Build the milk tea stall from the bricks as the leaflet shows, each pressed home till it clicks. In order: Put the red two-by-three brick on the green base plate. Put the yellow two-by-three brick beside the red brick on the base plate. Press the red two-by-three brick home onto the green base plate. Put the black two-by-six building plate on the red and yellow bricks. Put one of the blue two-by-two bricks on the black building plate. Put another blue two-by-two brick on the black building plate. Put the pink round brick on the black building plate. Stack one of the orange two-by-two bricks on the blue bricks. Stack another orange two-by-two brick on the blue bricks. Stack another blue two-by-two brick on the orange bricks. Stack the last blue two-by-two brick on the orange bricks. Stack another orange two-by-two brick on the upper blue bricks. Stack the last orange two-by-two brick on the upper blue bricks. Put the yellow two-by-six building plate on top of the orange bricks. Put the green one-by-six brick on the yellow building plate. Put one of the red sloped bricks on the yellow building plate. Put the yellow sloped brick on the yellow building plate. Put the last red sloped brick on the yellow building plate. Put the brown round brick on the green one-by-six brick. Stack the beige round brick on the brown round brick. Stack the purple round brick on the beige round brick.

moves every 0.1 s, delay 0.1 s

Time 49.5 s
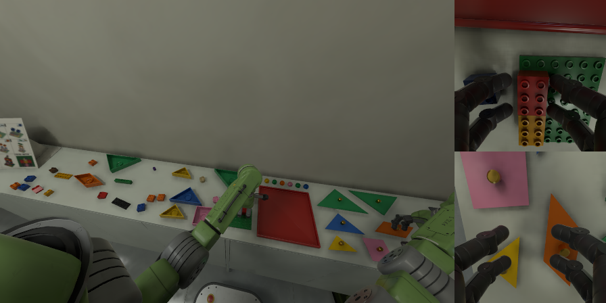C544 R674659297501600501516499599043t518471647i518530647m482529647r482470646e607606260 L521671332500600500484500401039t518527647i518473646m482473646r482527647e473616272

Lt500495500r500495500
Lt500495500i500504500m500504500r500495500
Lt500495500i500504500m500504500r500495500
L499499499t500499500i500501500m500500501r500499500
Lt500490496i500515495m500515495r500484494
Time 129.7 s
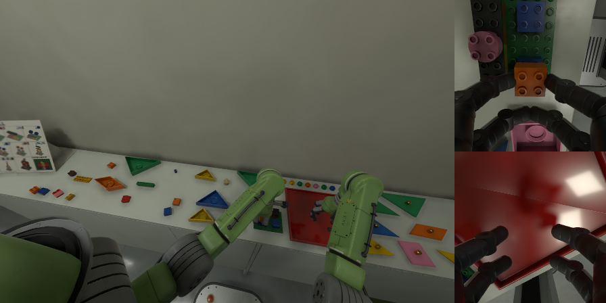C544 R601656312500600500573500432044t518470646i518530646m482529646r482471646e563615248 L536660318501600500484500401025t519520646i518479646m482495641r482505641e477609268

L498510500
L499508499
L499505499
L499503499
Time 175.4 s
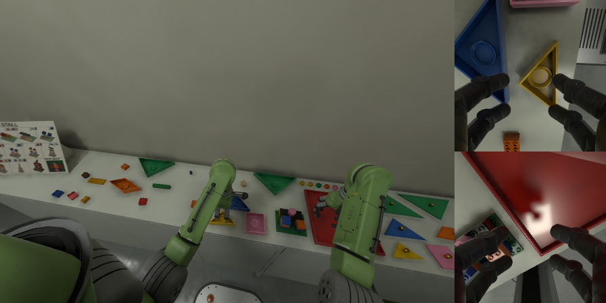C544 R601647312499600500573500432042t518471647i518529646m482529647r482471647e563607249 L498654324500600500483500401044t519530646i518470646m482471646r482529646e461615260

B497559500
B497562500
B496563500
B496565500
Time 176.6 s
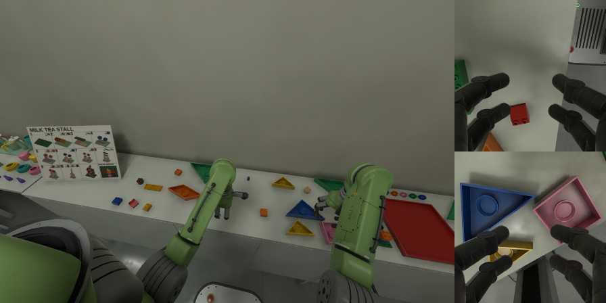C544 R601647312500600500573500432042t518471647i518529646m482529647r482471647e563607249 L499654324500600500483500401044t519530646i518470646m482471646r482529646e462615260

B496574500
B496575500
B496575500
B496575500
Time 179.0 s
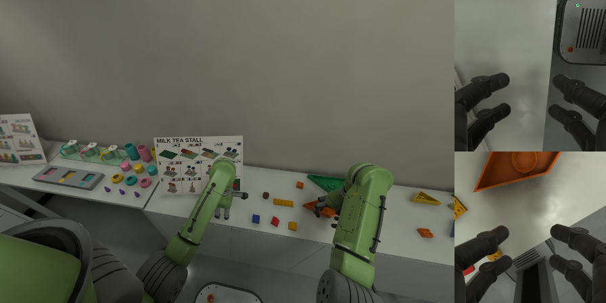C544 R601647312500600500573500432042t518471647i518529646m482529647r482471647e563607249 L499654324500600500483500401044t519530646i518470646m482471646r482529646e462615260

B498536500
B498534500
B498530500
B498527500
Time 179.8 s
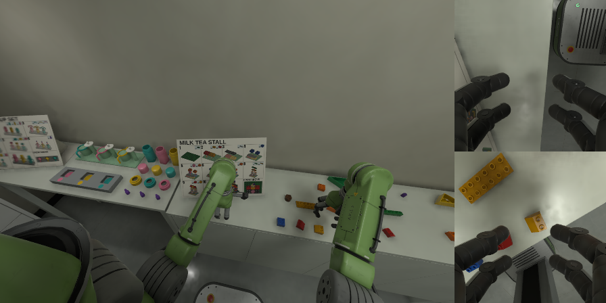C544 R601647312500600500573500432042t518471647i518529646m482529647r482471647e564607249 L499654324500600500483500401044t519530646i518470646m482471646r482529646e462615260

B500510500
B500506500
hold
hold
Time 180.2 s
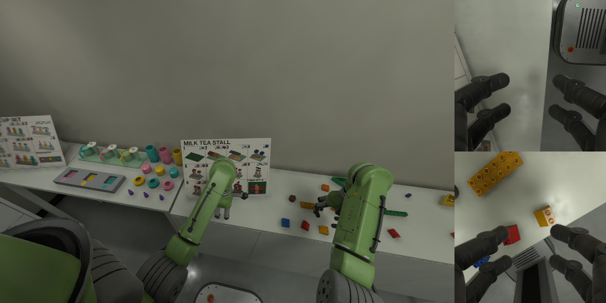C544 R601647312500600500573500432042t518471647i518529646m482529647r482471647e564607249 L499654324500600500483500401044t519530646i518470646m482471646r482529646e462615260

hold
R493502500500504500500
R484505501500510500500
R476508503500518500500
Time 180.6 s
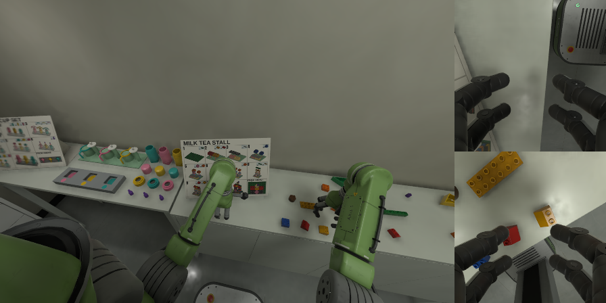C544 R600647312500600500572500431042t518471647i518529646m482529647r482471647e562607249 L498654324500600500483500401044t519530646i518470646m482471646r482529646e461615260

R470509504500524500500
R465512504500529500500
R463513505500532500500
R462514505500533500500e491513496
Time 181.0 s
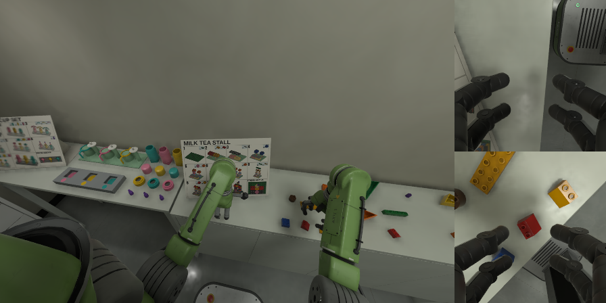C544 R588652314500600500545500411042t518471647i518529646m482529647r482471647e559613247 L499654324500600500483500401044t519530646i518470646m482471646r482529646e462615260

R462513505500532500500e491507495
R465512504500530501500e493505495
R469511504501526501500e494505497
R476509503501521500500
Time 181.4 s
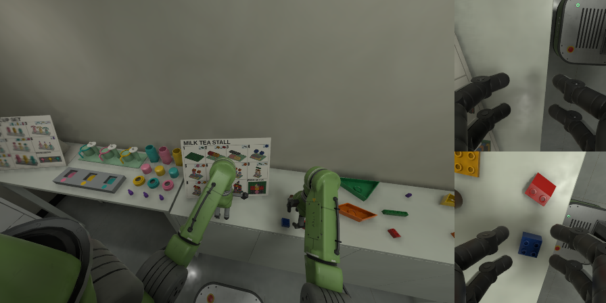C544 R573657316500600500501500400042t518471647i518529646m482529647r482471647e555617245 L499654324500600500483500401044t519530646i518470646m482471646r482529646e462614260

R482506502500516500500
R487503501500510501500
R491503500500505501500
R495501500
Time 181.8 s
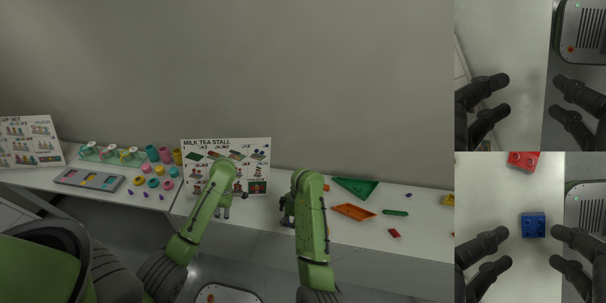C544 R564660318500600500477500403042t518471647i518529646m482529647r482471647e554619245 L499653324500600500483500401044t519530646i518470646m482471646r482529646e462614260

hold
hold
hold
R500506497
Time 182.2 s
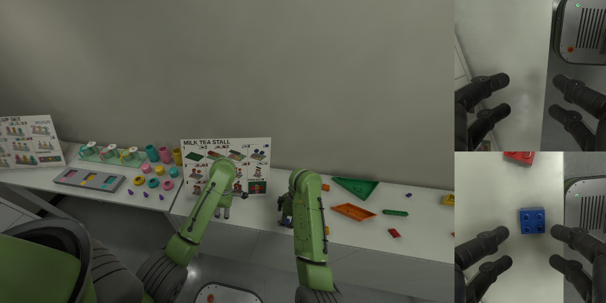C544 R563660318500600500475500403042t518471647i518529646m482529647r482471647e554620245 L499653324500600500483500401044t519530646i518470646m482471646r482529646e462614260

R499513496501498500500
R499516496
R499514498
R500511499
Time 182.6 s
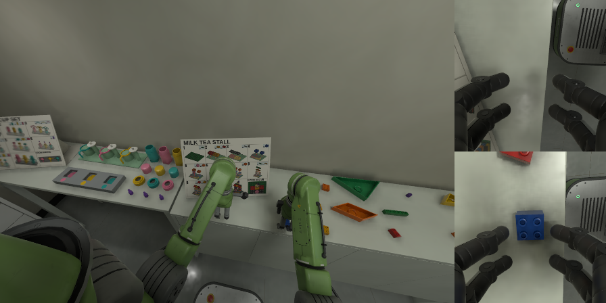C544 R563665317499600500477500403042t518471647i518529646m482529647r482471647e554623243 L499653324500600500483500401044t519530646i518470646m482471646r482529646e462614260

R500509499
R500506499
R499504499
hold
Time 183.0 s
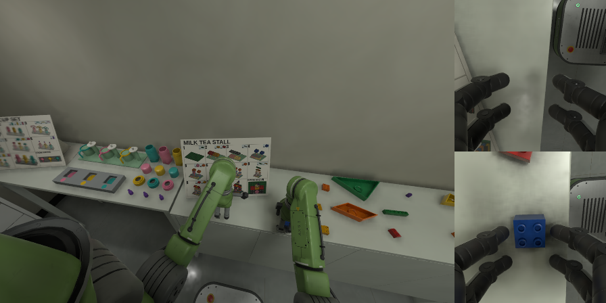C544 R563669317499600500477500403042t518471647i518529646m482529647r482471647e553625242 L499653324500600500483500401044t519530646i518470646m482471646r482529646e462614260

hold
hold
Rt500506500i500495500m500494500r500506500
Rt500512500i500489500m500489500r500512500
Rt500513500i500488500m500488500r500513500
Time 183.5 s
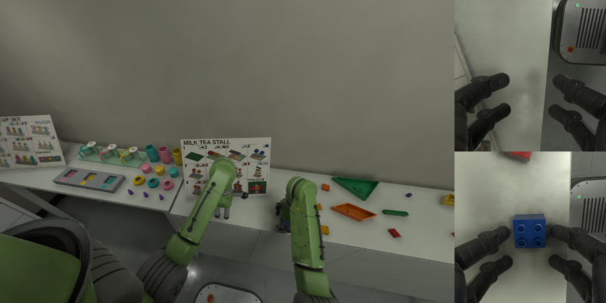C544 R563669317499600501477500403037t518474647i518527647m482526647r482474647e553625242 L499653324500600500483500401044t519530646i518470646m482471646r482529646e462614260

Rt500506500i500490500m500495500r500506500
Rt500500499i500500499m500495500r500505500
R500500499t500512495i500484494m500487495r500513495
Rt500522490i500472487m500475488r500525487
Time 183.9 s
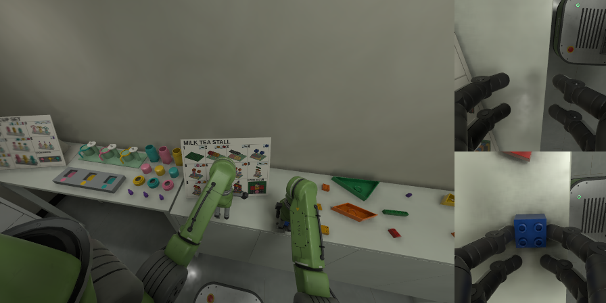C544 R563669317500600501477500403029t518478648i518523647m482517647r482484647e554625242 L499653324500600500483500401044t519530646i518470646m482471646r482529646e462614261

Rt500527488i500465483m500471484r500529483
Rt500525489i500466484m500481489r500519489
Rm500483491r500517491
Rt500523490i500466485
Ri500467485r500516491
R500498499m500484492r500516492
R500496499
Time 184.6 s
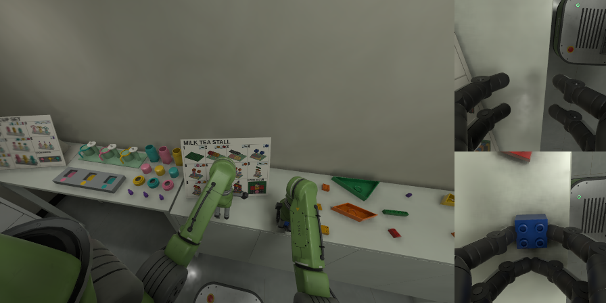C544 R563669317499600501477500403025t518481646i518522647m482506642r482495642e554625242 L499653324500600500483500401044t519530646i518470646m482471646r482529646e462614260

R500491499t500522491i500468486m500485492r500515492
R499485499
R499481499i500469486m500486492r500514492
R499478499t501521492i500469487m500486493
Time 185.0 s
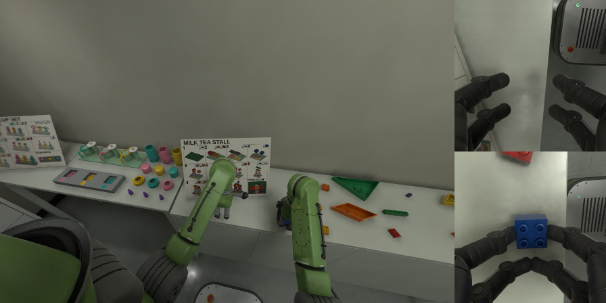C544 R563665317499600501477501403025t518481647i518522647m482506642r482495642e553623243 L499653324500600500483500401044t519530646i518470646m482471646r482529646e462614260

R500478499i500470487r500514493
R500483499e500484502
R500489499t500520492i500471488m500488494r500512494
Rt499519492i500472489m500489494r500511494
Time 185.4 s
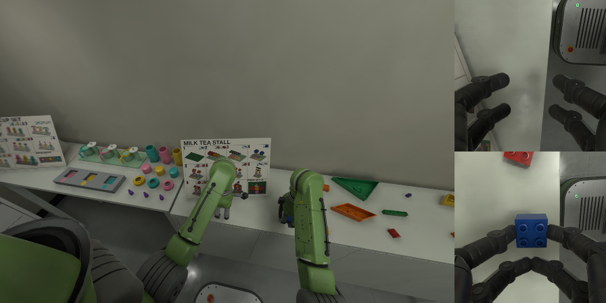C544 R563658317499600501477501403025t519481647i518522647m482506642r482495642e554619243 L499654324500600500483500401044t519530646i518470646m482471646r482529646e462615260

Ri500473490m500490495r500510495
Rt500518493i500474490
hold
Ri500474490m500491495r500509495
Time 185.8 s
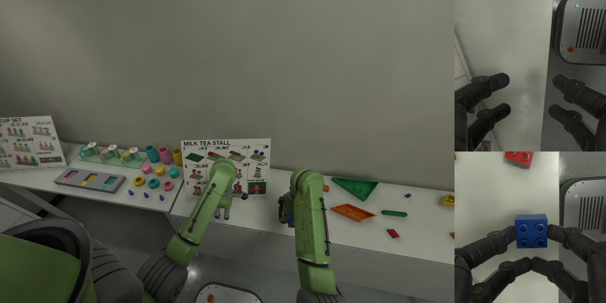C544 R563658317499600501477500403026t518481647i518523647m482506642r482495642e554618243 L499655324500600500483500401044t519530646i518470646m482471646r482529646e462615260

Rt500517493m500491496 B500496500
B501491500
R501499499 B501486500
R503500499500500500500 B501482500
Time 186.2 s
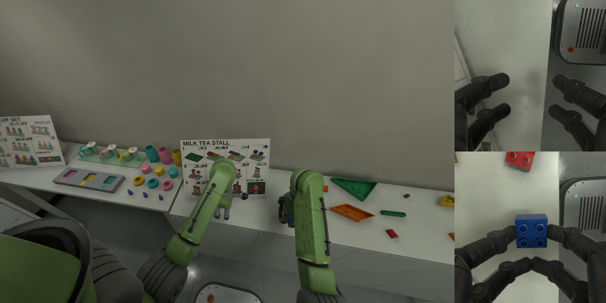C544 R563658317500600501477501403026t518481647i518523647m482506642r482495642e554618243 L499655324500600500483500401044t519530646i518470646m482471646r482529646e462615260

B502476500
B502472500
B502468500
B503464500
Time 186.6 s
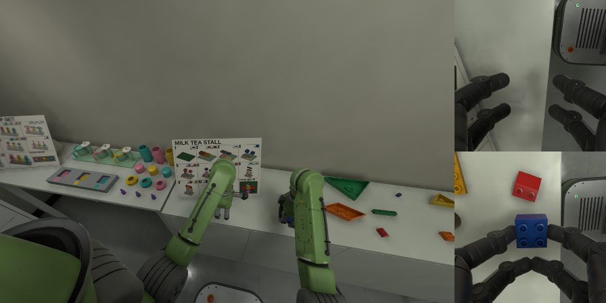C544 R563658317500600500477500403026t518481647i518523647m482506642r482495642e552618244 L499655324500600500483500401044t519530646i518470646m482471646r482529646e460615260

B504460501
B503456501
B503452500
B504448500
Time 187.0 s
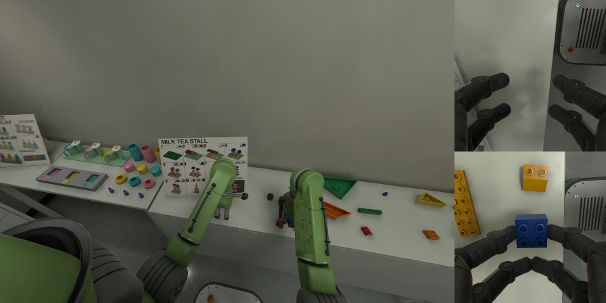C544 R563658317500600500477500403026t518481647i518523647m482506642r482495642e552618244 L499655324500600500483500401044t519530646i518470646m482471646r482529646e460615260

B505445500
B504443500
B504440500
B505437500
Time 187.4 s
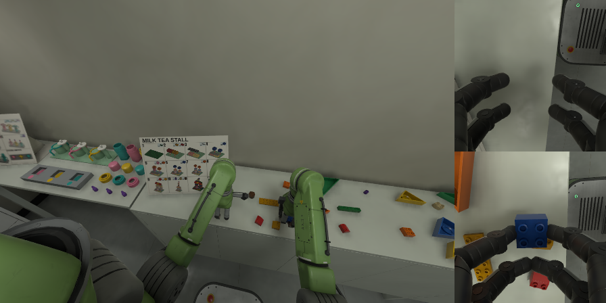C544 R563658317500600500477500403026t518481647i518523647m482506642r482495642e551618244 L499655324500600500483500401044t519530646i518470646m482471646r482529646e459615261

B505435500
B505434500
B505432501
B505431501
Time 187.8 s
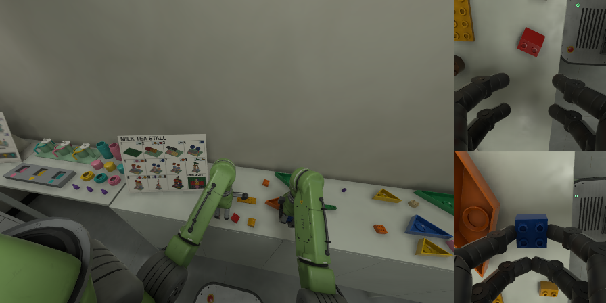C544 R563658317500600500477500403026t518481647i518523647m482506642r482495642e550618244 L499655324500600500483500401044t519530646i518470646m482471646r482529646e458615261

B505430500
B506429500
B506430500
B505430500
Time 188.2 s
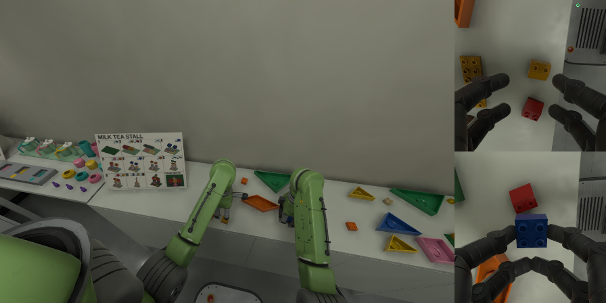C544 R563658317500600501477500403026t518481647i518523647m482506642r482495642e550618244 L499655324500600500483500401044t519530646i518470646m482471646r482529646e458615261

B505430500
B505430501
B505432501
B505433500
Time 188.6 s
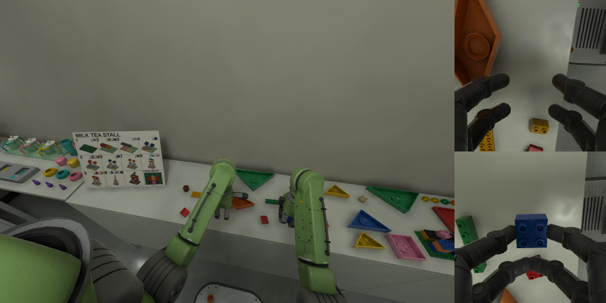C544 R563658317500600501477500403026t518481647i518523647m482506642r482495642e550618244 L499655324500600500483500401044t519530646i518470646m482471646r482529646e458615261

B505435500
B505437500
B505440500
B505442500
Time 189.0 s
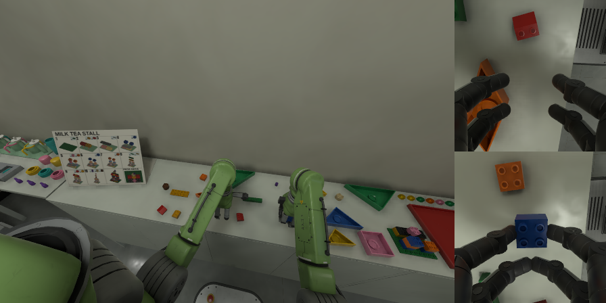C544 R563658317500600500477500403026t518481647i518523647m482506642r482495642e550618244 L498655324500600500483500401044t519530646i518470646m482471646r482529646e458615261

B504445501
B504448501
Ri501474490 B503452500
Ri501474490 B503455500
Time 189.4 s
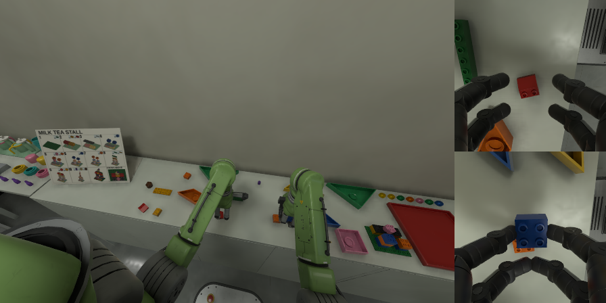C544 R563658317500600501477500403026t518481647i518523647m482506642r482495642e551618244 L498655324500600500483500401044t519530646i518470646m482471646r482529646e459615261

Ri501474490 B503459500
Ri501474490 B503463500
Ri501474490 B503467500
Ri501474490 B502471500
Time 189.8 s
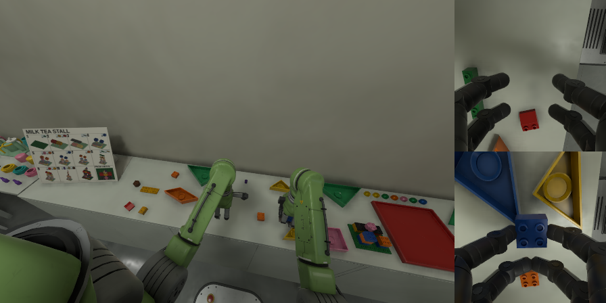C544 R563658317500600501477500403026t518481647i518523647m482506642r482495642e551618244 L498655324500600500483500401044t519530646i518470646m482471646r482529646e459615261

Ri501474490 B502476500
Ri502474490 B501481500
Ri502474490 B501486500
Ri502474490 B501490500
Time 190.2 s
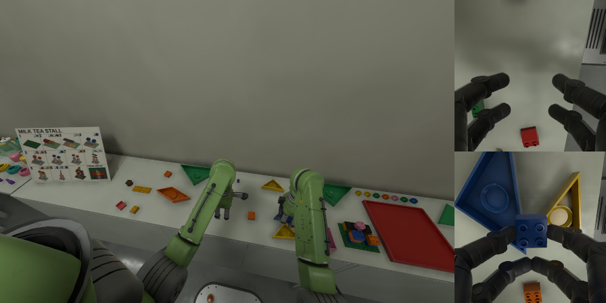C544 R562658317500600501477500403026t518481647i518523647m482506642r482495642e552618244 L498655324500600500483500401044t519530646i518470646m482471646r482529646e460615260

Ri502474490
Ri502474489
Ri502474489
Ri502474489
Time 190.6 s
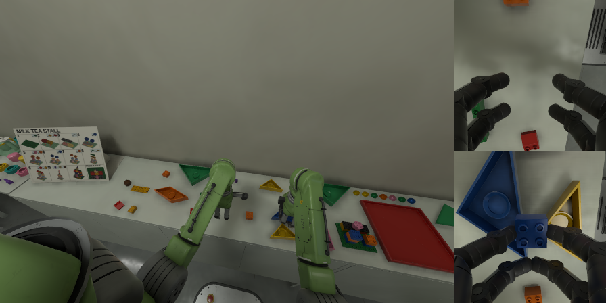C544 R563658317500600500477500403026t518481647i518523647m482506642r482495642e553618243 L498655324500600500483500401044t519530646i518470646m482471646r482529646e461615260

Ri502474489
Ri502474489m500490495
Ri502474489
Ri502474489
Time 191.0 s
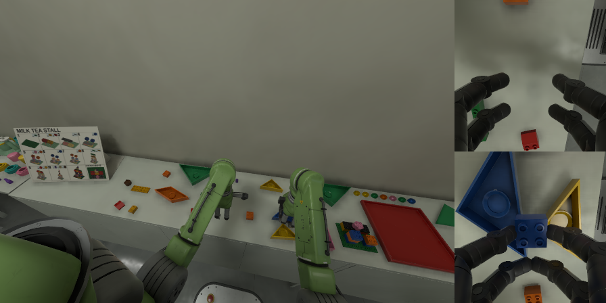C544 R563658317500600501477500403026t518481647i518522647m482506642r482495642e554618243 L499655324500600500483500401044t519530646i518470646m482471646r482529646e462615260

Rt500518493i502474489r500510495
Ri502474489
R499499499i502474489
R502498499t500522491i502468486m500485492r500515492
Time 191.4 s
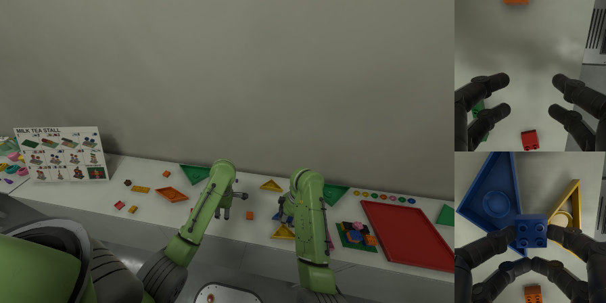C544 R563658317500600500477500403026t518481647i518522647m482506642r482495642e554618243 L499655324500600500483500401044t519530646i518470646m482471646r482529646e462615260

R510495498t500528486i502460479m500477486r500523486
R521490498t500529486i502458478m500476485r500524485
R533484497500499500500t500530485i502458477m500475484r500524484
R542479497i502458476
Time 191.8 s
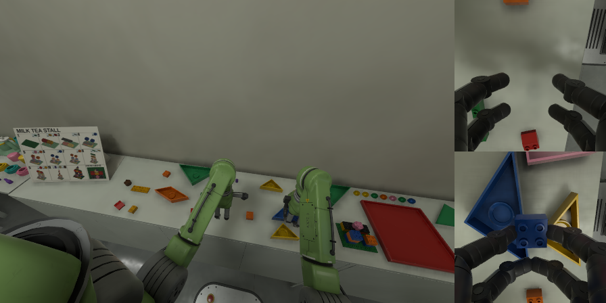C544 R569655316500600501477500403025t518481647i518522646m482506642r482496642e554616244 L499655324500600500483500401044t519530646i518470646m482471646r482529646e462615260

R550476496i502458477e513485512
R555475496500499499500i502458477e516487516
R557477494i502458477
R558483491500499499500i502458477
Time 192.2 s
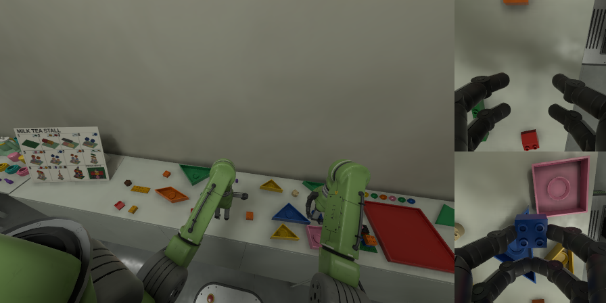C544 R591646315499600501479500402025t518481647i518522646m482506642r482496642e560611248 L499655324500600500483500401044t519530646i518470646m482471646r482529646e462616260

R559493486500499499500i502458477
R558503482500499499500i502458477
R556513478500499499500i502458477
R553518476500498499500i502458477
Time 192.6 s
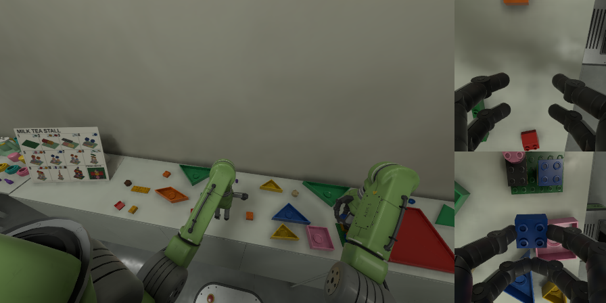C544 R616644309499600500480500402025t518481647i518522646m482506642r482496642e569606252 L499655324500600500483500401044t519530646i518470646m482471646r482529646e462616260

R547519478i502458477
R541517481i502458477
R532514485i502458477
R523510488i502458477
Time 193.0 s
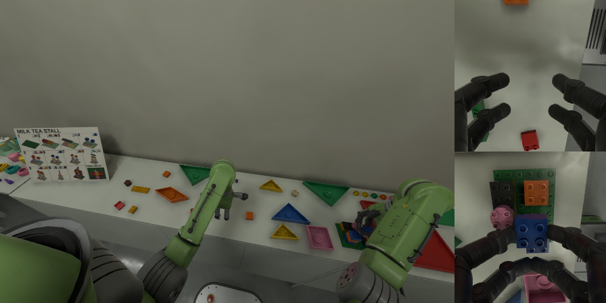C544 R635652300499600500481500402025t518481647i518522646m482506642r482496642e577609252 L498655324500600500483500401044t519530646i518470646m482471646r482529646e461616260

R514506492i502458477
R508504495500499499500i502458477
R503501498i502458477
R500500499500500499500i502458477
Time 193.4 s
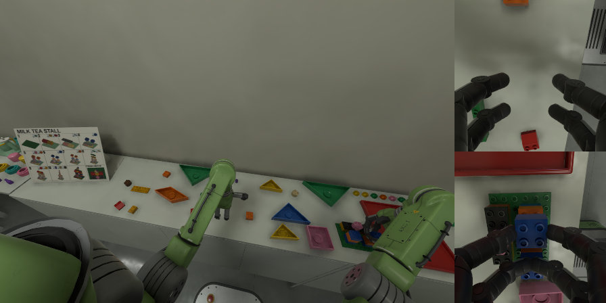C544 R641655297499600500482500402025t518481647i518522646m482506642r482496642e581610252 L498655324500600500483500401044t519530646i518470646m482471646r482529646e461616260

R499499499i502458477
Ri502458477
R499500499i502458477
R498504500i502458477
R498507500i502458477
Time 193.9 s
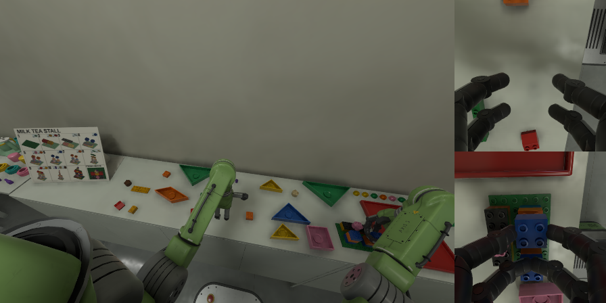C544 R641655297500600500482500402025t518481647i518522646m482506642r482496642e581611252 L499655324500600500483500401044t519530646i518470646m482471646r482529646e461616260

R498508500i502458477
R498508500i502458477
R498506499i502458477
R499502499i502458477
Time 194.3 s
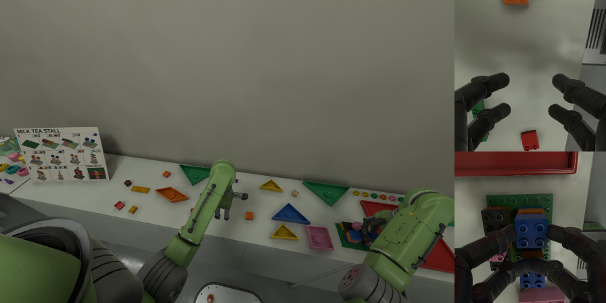C544 R641659297500600500482500402025t518481647i518522646m482506642r482496642e581613252 L499655324500600500483500401044t519530646i518470646m482471646r482529646e461616260

R499500500i502458477
Ri502458477
Ri503458477
R498500499i503458477
R498500498i503458477
